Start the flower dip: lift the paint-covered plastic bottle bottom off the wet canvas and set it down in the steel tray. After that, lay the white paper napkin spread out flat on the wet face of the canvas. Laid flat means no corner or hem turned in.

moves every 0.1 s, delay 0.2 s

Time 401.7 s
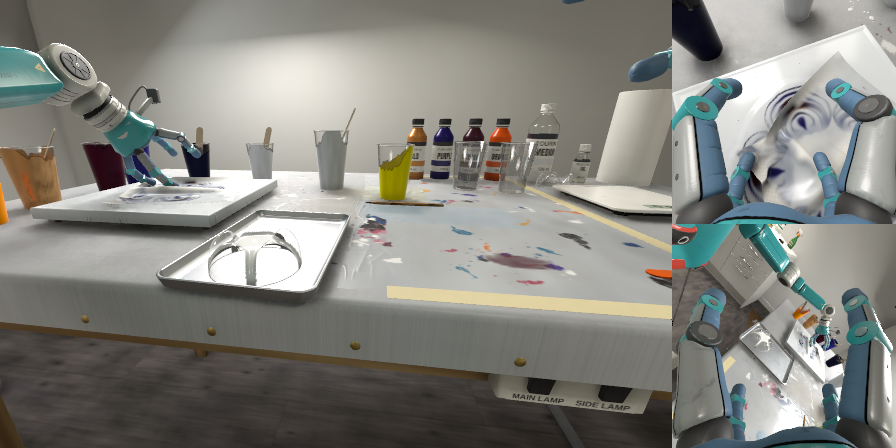C518 R554471308401517497497499600126t500427623i572500623m500572623r428500623e620508257 L416518406538572558586449507099t500557623i558500623m500445623r444500624e397488303

Lt500504500i503500500m500489500r490500499
L499502501m500489499
L499502501t500504500i505500500m500486498r489500498
L498502502500501500500m500486498
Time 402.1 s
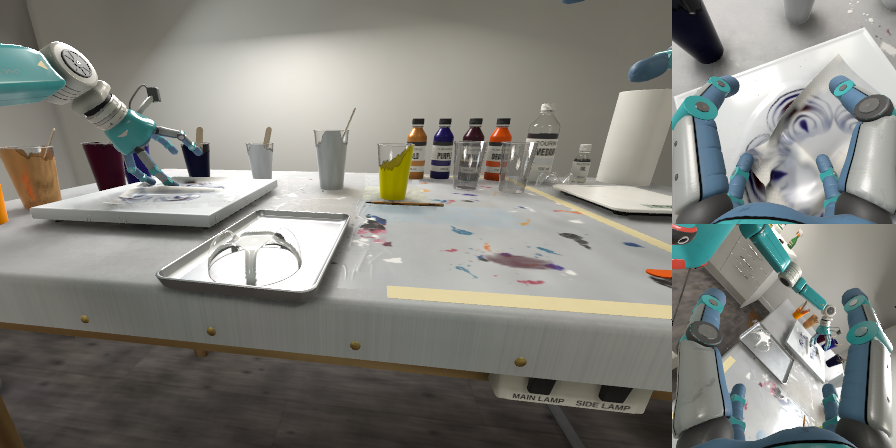C518 R554471308401517497497500600126t500427623i572500623m500572623r428500623e620508257 L416518407539572558586449506106t500561623i560500624m500442624r439500624e399487304

Lm500487497
Lm500488497
Lm500489496
Lm500489496r498500499
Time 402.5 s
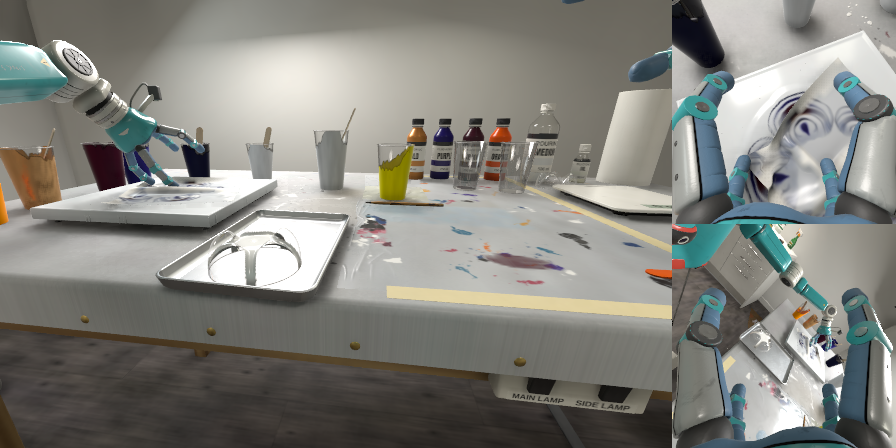C518 R554471308401517497497499600126t500427623i572500623m500572623r428500623e620508257 L416517408539572558586449505115t500565623i565500624m500436624r431500623e400485305

L498504499r499500499
L498498499m500489496r500500499
L497490499t500505500i505500500m500484495r496500500
L498481498t500508500i507500500m500483495r496500501
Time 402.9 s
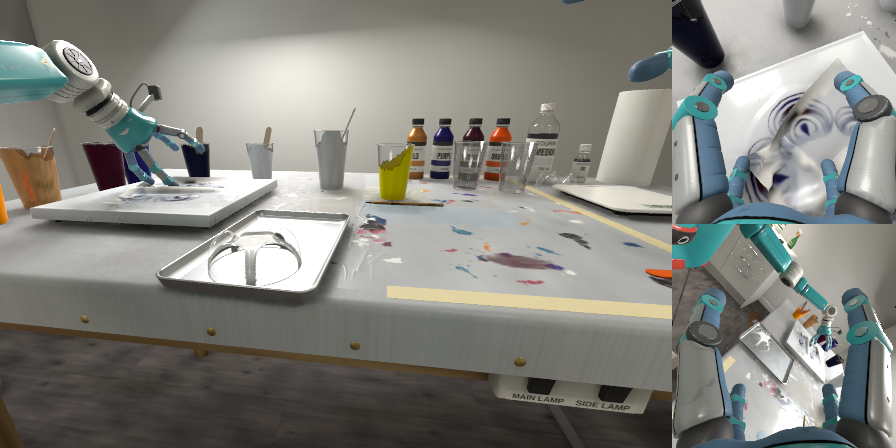C518 R554471308401517497497500600126t500427623i572500623m500572623r428500623e620508257 L416517408539572558586449505116t500565623i565500623m500435624r430500622e400485305

L501474497m500496500r497500501
L503467493500499500500m500506503r500500501
L505461488500497500500i501500500
L509460482501491500500m500506503
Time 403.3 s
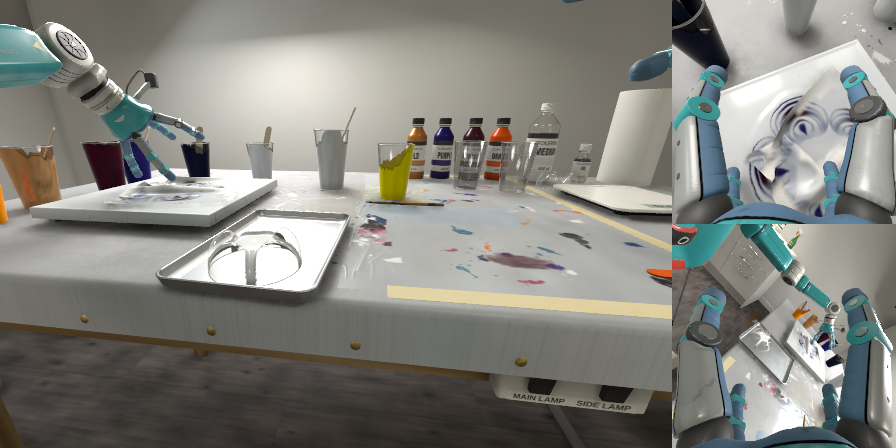C518 R554471308401517497497500600126t500427623i572500623m500572623r428500623e621508257 L416510407539572557586449505126t500572623i572500623m500417619r426500622e399482305

L513463478502486500500m500503501
L514469477502484500500e480500488
L513473479501484500500e489498493
L511478483501486500500
